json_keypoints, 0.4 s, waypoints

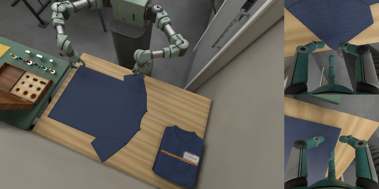R 584 -246 867, 0 0 -100, -95 30 0, 48, tips 0 -32 147, 27 16 147, -27 16 147. L 474 257 868, 2 2 -100, 31 -95 -1, 45, tips 0 31 147, 26 -15 146, -26 -15 146. Base. Camera 956 416 1822, -32 -8 -94, -36 93 4
{"right": {"points": [584.6, -246.3, 986.6, 616.7, -256.0, 866.5, 552.1, -235.9, 866.7], "thumb": [0.0, -32.1, 146.7], "index": [27.2, 16.1, 146.7], "middle": [-27.2, 16.1, 146.7]}, "left": {"points": [471.4, 254.6, 987.9, 484.4, 225.8, 867.7, 464.2, 287.3, 868.2], "thumb": [0.0, 30.9, 146.5], "index": [26.0, -15.1, 146.3], "middle": [-26.0, -15.2, 146.3]}, "base": [0.0, 0.0, 0.000]}

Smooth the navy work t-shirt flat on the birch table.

{"right": {"points": [585.8, -248.2, 970.3, 611.9, -255.2, 850.4, 560.4, -241.7, 850.2], "thumb": [0.0, -24.3, 144.7], "index": [17.3, 10.2, 143.7], "middle": [-17.3, 10.2, 143.7]}, "left": {"points": [470.3, 245.4, 969.5, 478.1, 221.5, 849.6, 463.4, 269.0, 849.5], "thumb": [0.0, 28.5, 145.6], "index": [25.3, -14.2, 146.3], "middle": [-25.3, -14.3, 146.3]}, "base": [0.1, -0.7, 0.002]}
